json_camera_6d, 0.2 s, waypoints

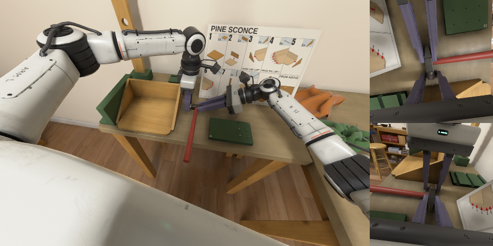R 74 -74 562, -85 17 51, 21 -77 60, 20. L 14 -82 569, -3 61 79, -19 78 -60, 34. Base. Head 20 52. Camera 416, 0 -62 -79
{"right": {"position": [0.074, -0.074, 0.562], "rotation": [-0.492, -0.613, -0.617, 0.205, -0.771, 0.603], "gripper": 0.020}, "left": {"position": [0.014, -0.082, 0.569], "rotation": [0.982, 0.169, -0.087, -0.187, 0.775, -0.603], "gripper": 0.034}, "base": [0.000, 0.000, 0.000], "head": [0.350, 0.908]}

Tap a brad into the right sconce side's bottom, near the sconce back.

{"right": {"position": [0.069, -0.073, 0.562], "rotation": [-0.486, -0.618, -0.617, 0.200, -0.767, 0.610], "gripper": 0.000}, "left": {"position": [0.022, -0.080, 0.569], "rotation": [0.982, 0.167, -0.088, -0.186, 0.776, -0.602], "gripper": 0.034}, "base": [0.000, 0.000, 0.000], "head": [0.348, 0.908]}
